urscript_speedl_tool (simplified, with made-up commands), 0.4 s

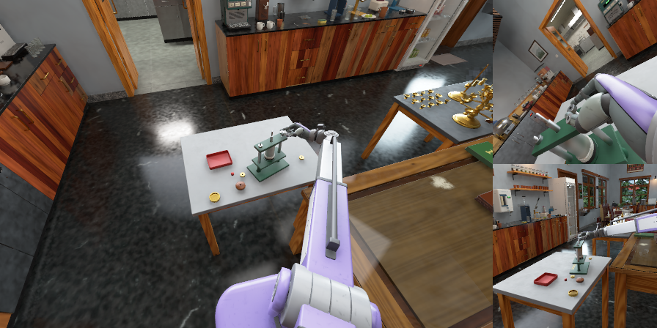R 192 687 814, -97 14 -21, -21 0 98, 0, tips 16 33 122, 16 63 122, 7 33 70, -8 29 64, -17 31 56. Base. Head -12 49. Camera 920, 0 76 66, 100 0 0

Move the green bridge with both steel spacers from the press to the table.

speedl(in_tool([-0.025, 0.000, 0.003, 0.00, 0.00, 0.00]), a=5)
rq_move(255)
set_thumb([0.000, 0.000, 0.000])
set_index([0.000, 0.000, 0.000])
set_middle([0.000, 0.000, 0.000])
set_ring([0.000, 0.000, 0.000])
set_little([0.000, 0.000, 0.000])
set_base([0.000, 0.000, 0.000])
set_head([0.00, 0.00])
